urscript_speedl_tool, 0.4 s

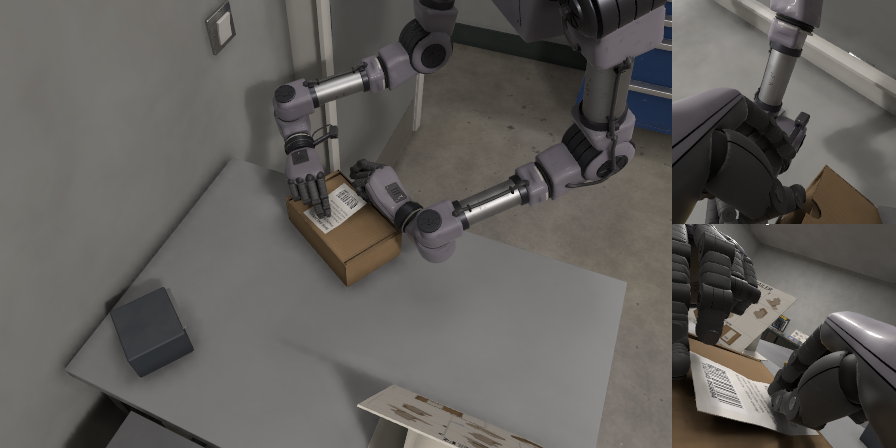R -71 923 770, 22 75 -62, 8 -65 -76, 0, tips 14 45 122, 21 52 126, 5 50 125, -11 41 62, -27 38 56. L 6 905 826, -67 53 52, 17 80 -58, 26, tips 15 -26 124, 22 -67 125, 5 -67 125, -11 -40 66, -27 -37 59. Base. Camera 1012, -4 78 62, 100 5 0

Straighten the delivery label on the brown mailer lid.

speedl(in_tool([0.000, 0.000, 0.000, 0.00, 0.00, 0.00]), a=5) # right
rq_move(255) # right
set_thumb([0.000, 0.000, 0.000]) # right
set_index([0.000, 0.000, 0.000]) # right
set_middle([0.000, 0.000, 0.000]) # right
set_ring([0.000, 0.000, 0.000]) # right
set_little([0.000, 0.000, 0.002]) # right
speedl(in_tool([0.015, -0.003, -0.008, 0.00, 0.00, 0.00]), a=5) # left
rq_move(185) # left
set_thumb([0.000, 0.000, 0.000]) # left
set_index([0.000, 0.000, 0.000]) # left
set_middle([0.000, 0.000, 0.000]) # left
set_ring([0.000, 0.000, 0.000]) # left
set_little([0.000, 0.000, 0.000]) # left
set_base([0.000, 0.000, 0.000])
